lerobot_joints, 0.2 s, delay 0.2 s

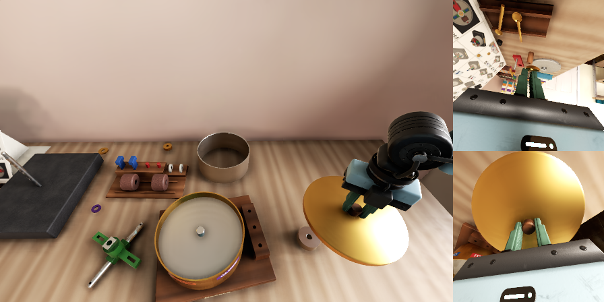R joints 116 66 -99 125 -91 86 -91, 393 -298 150, 0 -1 -100, -50 -87 1, 26. L joints 118 81 -113 75 48 -73 -86, 430 787 154, 4 71 -70, -100 4 -1, 6. Torso joints 455. Base. Head 0 44. Camera 166 0 555, 72 0 -69, 0 -100 0
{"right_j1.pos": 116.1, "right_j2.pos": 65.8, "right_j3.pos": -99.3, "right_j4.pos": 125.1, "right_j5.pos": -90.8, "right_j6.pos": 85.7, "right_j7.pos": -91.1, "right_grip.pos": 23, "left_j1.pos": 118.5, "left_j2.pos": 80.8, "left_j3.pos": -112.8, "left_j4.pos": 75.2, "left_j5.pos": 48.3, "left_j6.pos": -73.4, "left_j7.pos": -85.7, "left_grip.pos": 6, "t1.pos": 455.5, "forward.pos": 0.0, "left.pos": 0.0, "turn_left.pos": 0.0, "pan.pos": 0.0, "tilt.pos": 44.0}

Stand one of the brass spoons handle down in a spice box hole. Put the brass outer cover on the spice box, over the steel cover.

{"right_j1.pos": 115.4, "right_j2.pos": 49.8, "right_j3.pos": -98.5, "right_j4.pos": 126.1, "right_j5.pos": -90.2, "right_j6.pos": 84.6, "right_j7.pos": -74.4, "right_grip.pos": 14, "left_j1.pos": 121.0, "left_j2.pos": 75.6, "left_j3.pos": -108.3, "left_j4.pos": 74.6, "left_j5.pos": 64.6, "left_j6.pos": -91.1, "left_j7.pos": -73.6, "left_grip.pos": 0, "t1.pos": 455.9, "forward.pos": -0.1, "left.pos": 0.0, "turn_left.pos": 0.0, "pan.pos": 0.0, "tilt.pos": 43.9}
